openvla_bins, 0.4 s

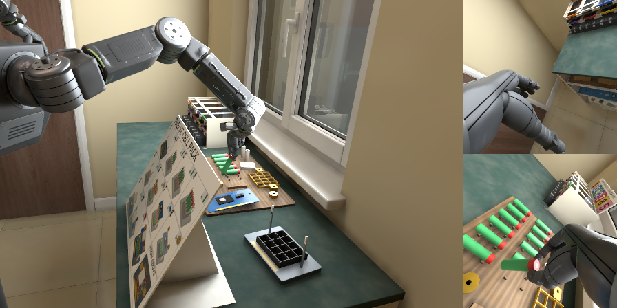R 3 6 1065, -6 93 37, -30 -37 88, 7, tips 12 23 104, 13 50 105, 5 36 59, -8 35 52, -18 34 47. L -684 -333 1117, -6 93 37, -28 34 -90, 81, tips 13 10 103, 18 -89 104, 3 -90 105, -11 -90 102, -24 -88 86. Base. Camera 500, 6 -92 -38

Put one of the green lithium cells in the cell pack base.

138 116 100 129 145 125 0 129 129 128 128 127 128 128 128 127 128 128 127 128 128 128 128 128 128 128 128 128 255 128 128 128 128 128 128 128 128 128 128 128 128 128 128 128 128 128 128
